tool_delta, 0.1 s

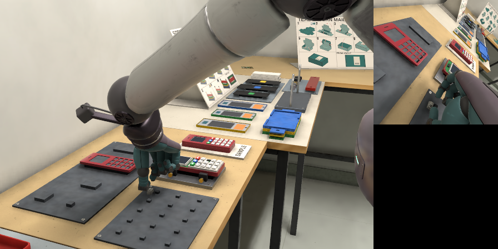R -68 368 721, 0 100 0, 27 0 96, 9, tips 18 30 106, 18 64 108, 7 43 74, -9 40 66, -22 39 59. Base. Camera 385, 0 31 95, 100 -1 0

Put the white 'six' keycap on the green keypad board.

R499501507500500502501t500500500i500500500m500500500r500500499l500499499
